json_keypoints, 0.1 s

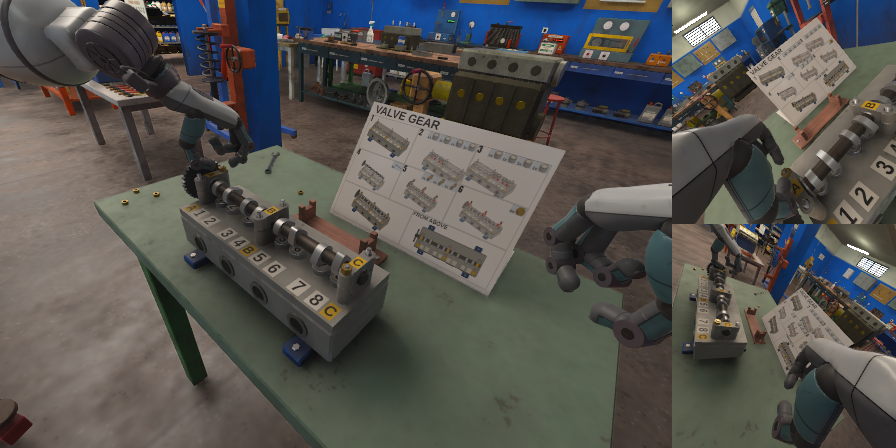R 666 -414 221, -1 0 -100, 70 72 -1, 10, tips 24 37 133, 26 80 135, 9 54 92. L 643 199 165, 0 0 -100, -96 28 0, 12, tips 25 -35 133, 26 -81 136, 8 -54 93. Base. Camera 341 -347 448, 64 50 -58, 65 -76 6
{"right": {"points": [667.9, -414.5, 341.0, 656.0, -425.0, 221.1, 676.7, -403.6, 220.9], "thumb": [23.9, 36.6, 133.0], "index": [26.0, 79.8, 134.9], "middle": [8.8, 54.1, 92.4]}, "left": {"points": [643.9, 198.1, 284.9, 628.2, 202.9, 165.0, 658.6, 194.1, 164.8], "thumb": [24.7, -35.3, 132.9], "index": [25.8, -80.6, 135.8], "middle": [8.3, -54.2, 92.7]}, "base": [0.0, 0.0, 0.000]}

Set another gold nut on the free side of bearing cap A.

{"right": {"points": [667.7, -414.6, 341.0, 655.9, -425.1, 221.2, 676.5, -403.8, 220.9], "thumb": [23.8, 36.2, 132.9], "index": [25.6, 79.7, 134.9], "middle": [8.8, 54.1, 92.5]}, "left": {"points": [656.7, 199.3, 305.9, 640.9, 204.1, 186.0, 671.3, 195.4, 185.8], "thumb": [24.7, -35.4, 132.9], "index": [25.8, -80.5, 135.8], "middle": [8.3, -54.3, 92.9]}, "base": [0.1, -0.1, 0.000]}
